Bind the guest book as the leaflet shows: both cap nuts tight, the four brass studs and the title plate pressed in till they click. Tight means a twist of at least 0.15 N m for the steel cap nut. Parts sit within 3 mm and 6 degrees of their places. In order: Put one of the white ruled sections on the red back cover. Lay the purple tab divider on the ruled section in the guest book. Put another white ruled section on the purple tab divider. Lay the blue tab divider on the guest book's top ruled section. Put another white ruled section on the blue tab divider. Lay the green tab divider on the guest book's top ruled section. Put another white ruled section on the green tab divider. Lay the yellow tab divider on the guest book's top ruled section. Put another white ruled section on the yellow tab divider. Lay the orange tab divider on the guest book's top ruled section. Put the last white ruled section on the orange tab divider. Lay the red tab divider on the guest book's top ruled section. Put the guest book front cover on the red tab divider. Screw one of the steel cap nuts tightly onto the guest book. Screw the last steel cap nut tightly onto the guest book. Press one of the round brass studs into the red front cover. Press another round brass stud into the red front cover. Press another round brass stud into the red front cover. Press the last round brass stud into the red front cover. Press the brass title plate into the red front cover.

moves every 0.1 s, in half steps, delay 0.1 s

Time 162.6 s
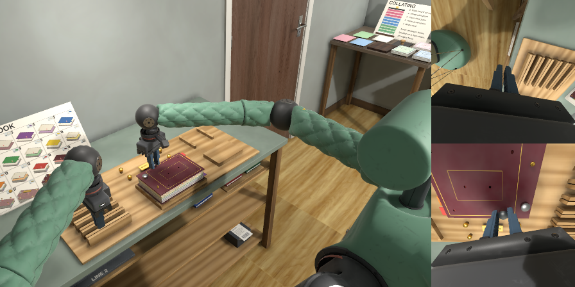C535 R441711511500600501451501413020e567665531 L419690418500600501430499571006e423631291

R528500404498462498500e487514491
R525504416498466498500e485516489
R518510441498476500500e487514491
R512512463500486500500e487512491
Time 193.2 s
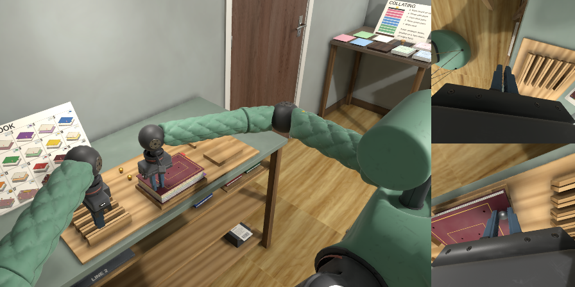C535 R447718489500600500416500445020e567667531 L419690418500600501430499571006e423631291

R504496500500616500500
R504496500500612500500e487514491
R504496500500614500500
R504496500500616500500
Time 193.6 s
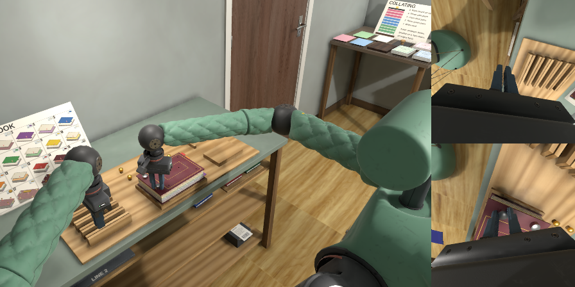C535 R447718489500600500403500523020e567669531 L419690418500600501430499571006e423631291

R504496500500616500500e489520491
R504496500500614500500
R504496500500614500500
R504498500500612500500e489516491
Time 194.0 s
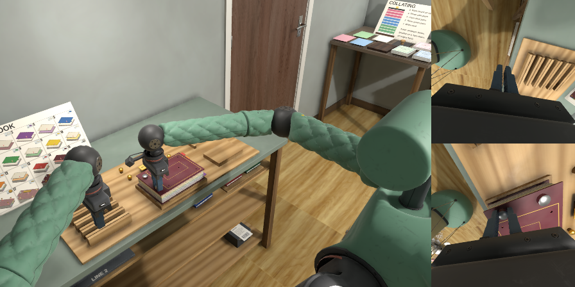C535 R447718489500600500450500587020e567672530 L419690418500600501430499571006e423631291

R504498498500614502500
R504498498500616502500
R504498498498612500500e489524489
R504498498498612500500
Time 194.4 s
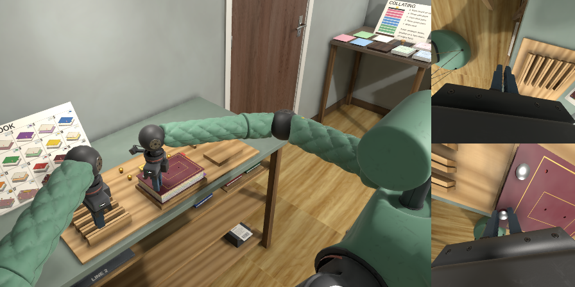C535 R447718489499600501528500596020e567675530 L419690418500600501430499571006e423631291

R504498498498616500500
R504498498498614500500e489524489
R504498498498614500500
R504498498500614500500
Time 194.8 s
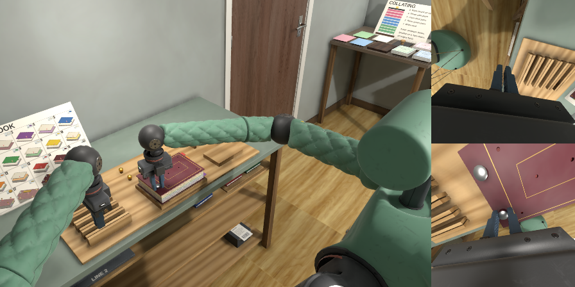C535 R447718489500600500589500546020e566679529 L419690418500600501430499571006e423631291

R504498498500616500500e489526487
R504498498500614500500
R504498498500608500500
R504498498500590500500e489522487
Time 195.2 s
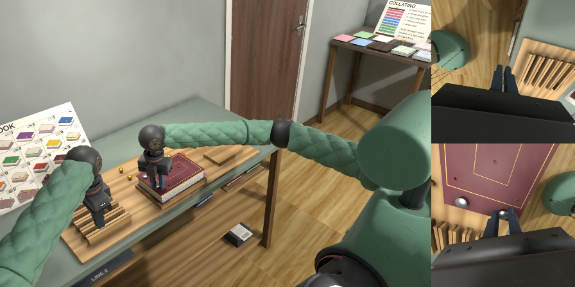C535 R447718489500600500595500468020e566683527 L419690418500600501430499571006e423631291

R504498498498568500500
R504498498498538500500
hold
hold
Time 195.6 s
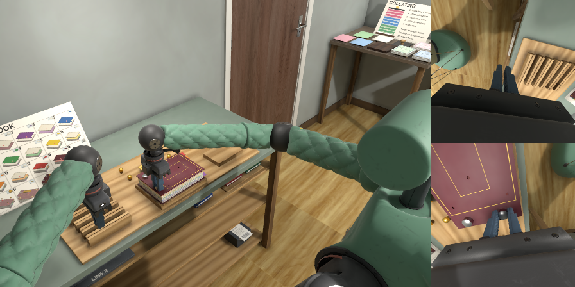C535 R447718489500600500568500427020e566686526 L419690418500600501430499571006e423631291

R504498498500500500500
R504496500
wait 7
R504496500500496500514
R504496500500478500508
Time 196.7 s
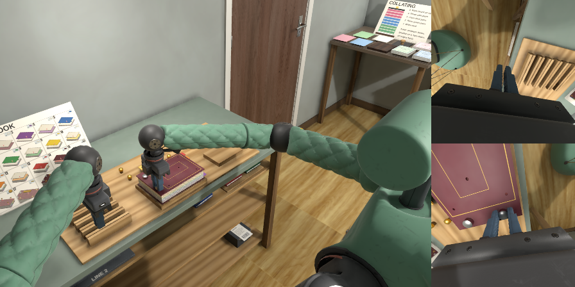C535 R447718489500600500567500426020e566687526 L419690418500600501430499571006e423631291

R504498498500456500500
R502498498500426500500
R502498500500406500500e492480501
R502498500500396500500
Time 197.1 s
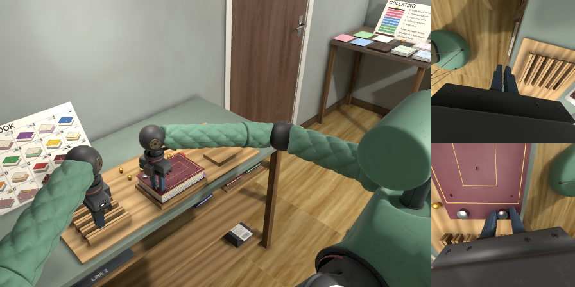C535 R447718489500600500590500456028e566685527 L419689418500600501430499571006e423631291

R502496500500394500500
R502498498500396500500
R502498500500396500500e492482499
R504496500500394500500
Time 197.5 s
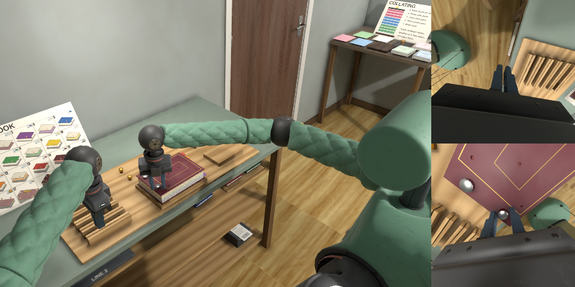C535 R447718489500600500596500528028e566681528 L418690418500600501430499571006e423631291

R502498500500392500500
R502498500500394500500
R502496500500394500500e494486498
R504496500500394500500
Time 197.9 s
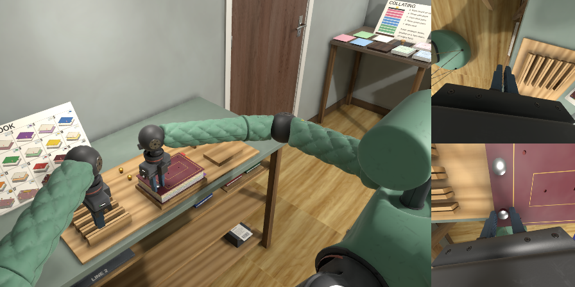C535 R447718489500600500551500586028e566677529 L419690418500600501430499571006e423631291

R504498500500394500500
R502498500500394500500e492488497
R502496500500394500500
R502498500500396500500
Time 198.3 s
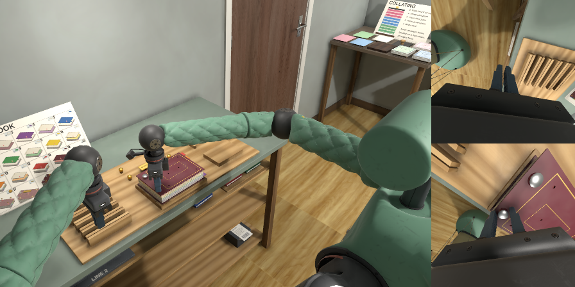C535 R447718489500600500478500598028e567674530 L419689418500600501430499571006e423631291

R502498500500396500500
R502496500500414500500e490492495
R502498500500442500472
R502498500500486500500
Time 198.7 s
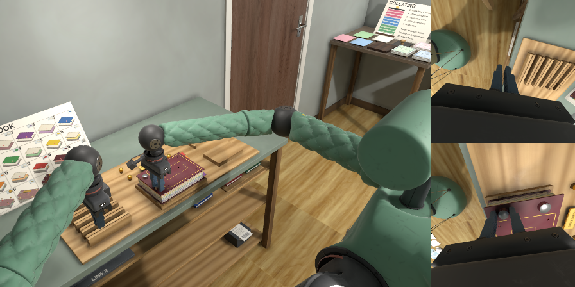C535 R447718489500600500423500563028e567671530 L419690418500600501430499571006e423631291

R504498500500524500500
R504498498500558500500
R504498498500580500500e491514493
R504498500498590500500
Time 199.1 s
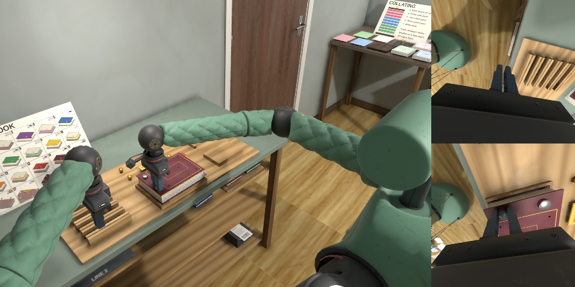C535 R447718489500600500438500578020e567672530 L418690418500600501430499571006e423631291

R504498500498594500500
R504498500500594500500
R504498500500592500500e489514491
R504498498500576500500
